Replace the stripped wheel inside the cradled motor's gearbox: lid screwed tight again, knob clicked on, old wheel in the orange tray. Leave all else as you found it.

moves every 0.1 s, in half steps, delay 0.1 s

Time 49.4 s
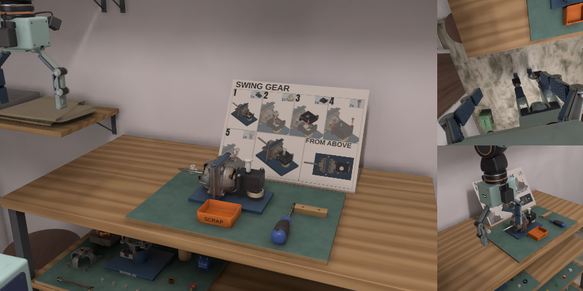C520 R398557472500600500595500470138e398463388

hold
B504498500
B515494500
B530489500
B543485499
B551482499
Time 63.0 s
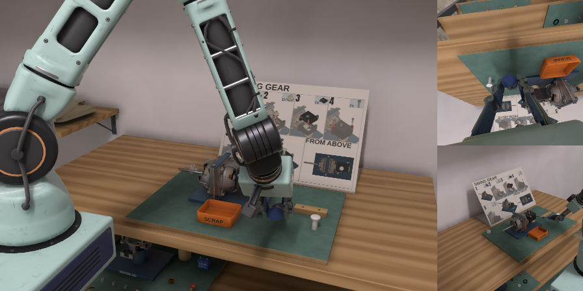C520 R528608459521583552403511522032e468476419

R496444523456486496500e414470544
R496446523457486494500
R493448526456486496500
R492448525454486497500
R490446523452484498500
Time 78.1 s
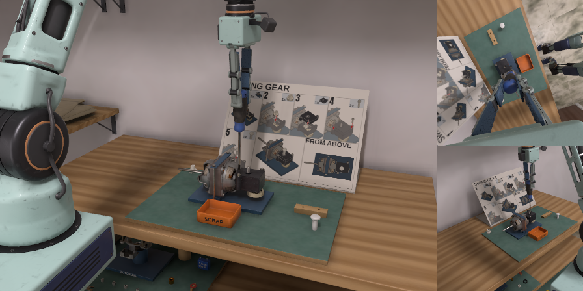C520 R510558496502600500432502427031e444473440

R498506499501616498500
R497504500501616498500
R497506500500608500500
R499514502500568500500
R500518500500524500500
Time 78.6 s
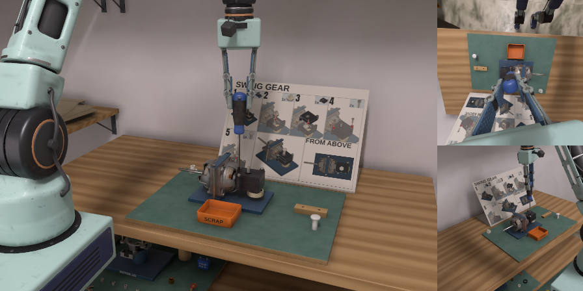C520 R510560496501600498402502521031e441475444

R501512498
R500508500
hold
hold
R500510500498450499500
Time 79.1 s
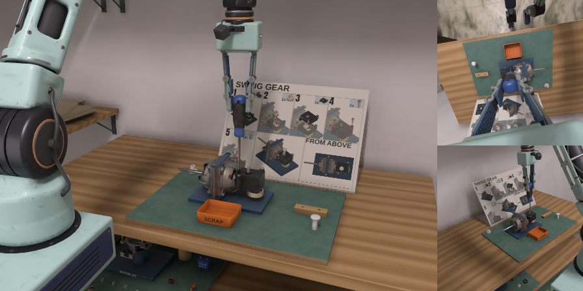C520 R510561496501600498403502526031e441475445

R503510500499402502500
R504510498499384502500
R503510500499380502500
R502510501499382502500
R503510503499382502500
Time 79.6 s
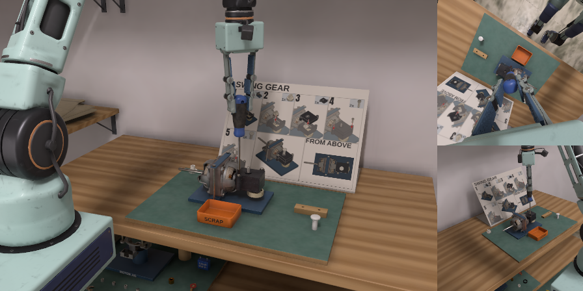C520 R510561496503600499420502441031e444474440

R503510503499380502500
R502510501499380502500
R500510503499382502500
R500510503499380502500
R499510502499382502500
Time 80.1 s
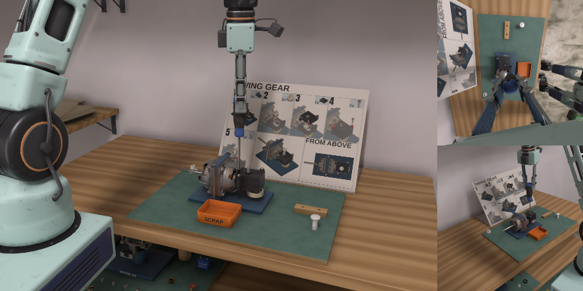C520 R511561497502600501516501401031e448473437

R499510502499382502500
R499510502499382502500
R499510502499382502500
R497510500499382502500
R496510502499380502500
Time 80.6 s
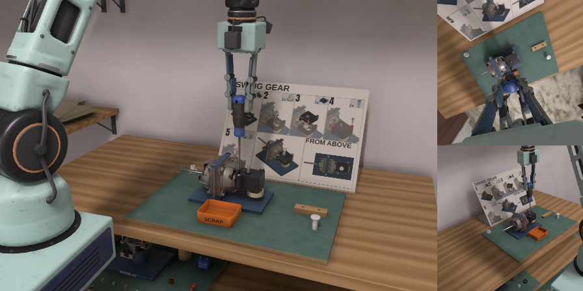C520 R510561497500600501595500468031e452473434

R497510500499380502500
R497510500499380502500
R497510497499380502500
R497510497499382502500
R497510497499380502500
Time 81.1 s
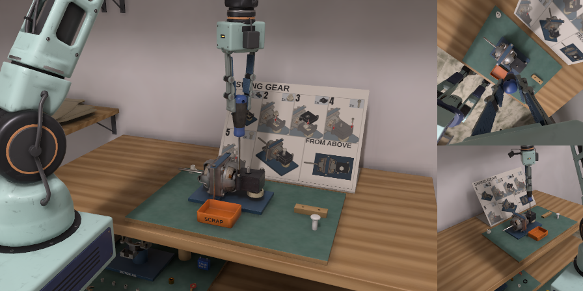C520 R509561497499600499572501570031e456474431

R498510499499388502500
R498502499499428502500
R500492500499480502500
R500488500500542503500
R500486500500590500500
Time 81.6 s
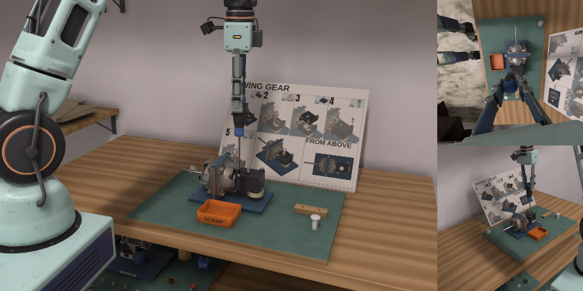C520 R509560497499600498522502598031e457474430

R502488501501612498500
R503488503501616498500
R503492500500618500500
R503498500500616500500
R502500501500616500500
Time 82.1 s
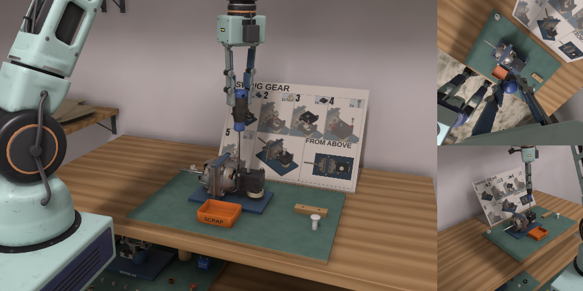C520 R510557497499600500595501530031e453473432

R502500501500618500500
R504500498500618500500
R503500497501616498500
R501498498500614497500
R501498498500616500500
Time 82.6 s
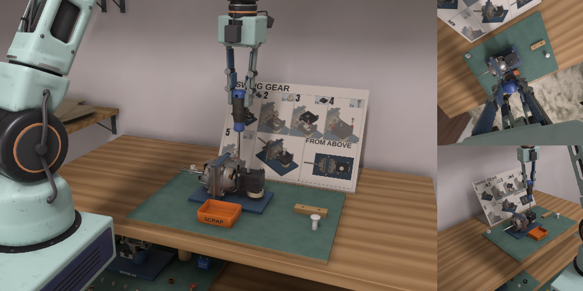C520 R510557497500600501570501429031e449473435

R501500498500616500500
R501500496501618498500
R497498497501616498500
R497498497500614500500
R498504499500614500500
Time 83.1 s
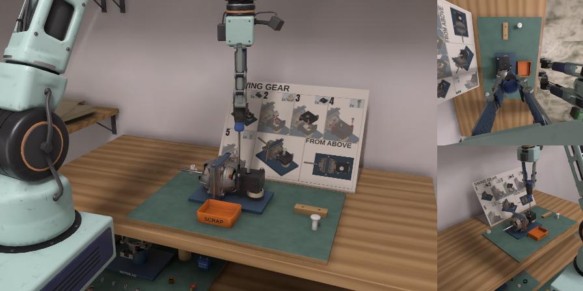C520 R510557497502600501469501405031e445473437

R498506499500618500500
R498506499501618498500
R498506499501616498500
R497506500500616500500
R497508500500608500500
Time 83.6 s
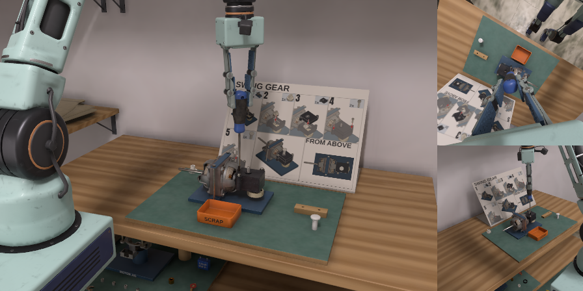C520 R510559496502600499401502484031e442474442

R499514502501566498500
R500518500498524499500
R500512500
R501508498500500500500
hold
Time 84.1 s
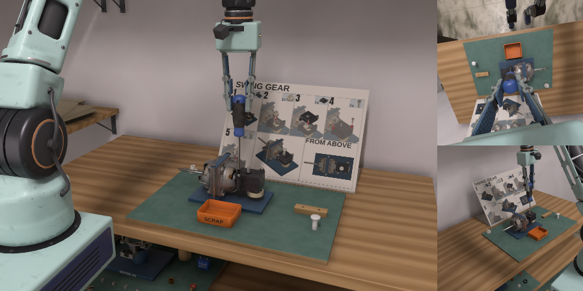C520 R509561496502600498403502525031e441475444

hold
R502508501497450500500
R503508500497402500500
R503508500499384502500
R504508498499382502500
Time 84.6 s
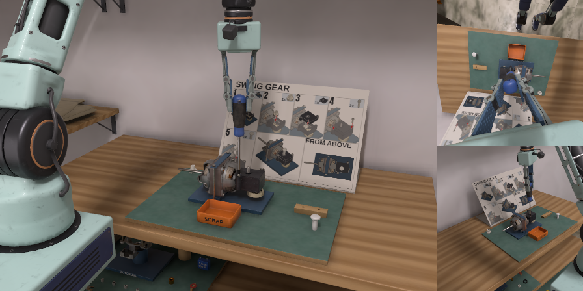C520 R510561496502600499402502480031e443474441

R503508500499382502500
R503508503499380502500
R503508503499380502500
R502510501499382502500
R500510503499382502500
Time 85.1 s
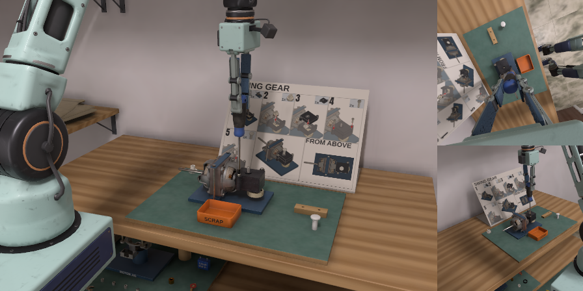C520 R510561497502600500473501404031e447473437

R500510503499382502500
R500510503499380502500
R499510502499378502500
R499510502499380502500
R499510502499380502500
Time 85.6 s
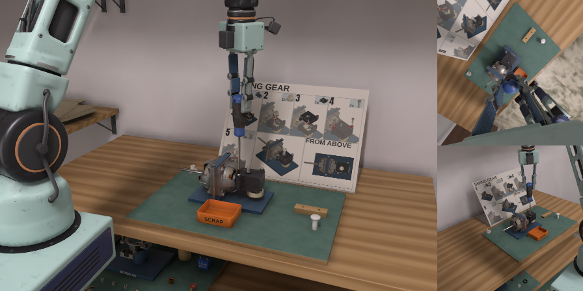C520 R510561497501600501573500431031e451473435

R497510500499380502500
R497510500499380502500
R497510500499382502500
R497510500499382502500
R497510500499380502500
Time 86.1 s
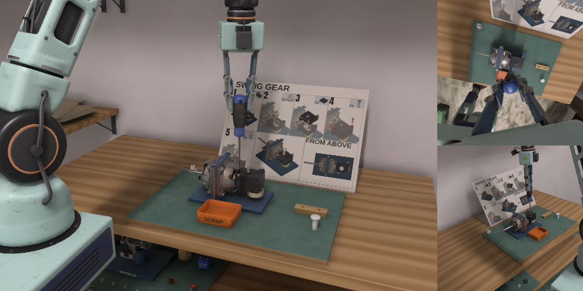C520 R510560497500600500595500533031e454473432

R498510499499380502500
R498510499499382502500
R498508496499388502500
R500500497500428503500
R500492500500480503500
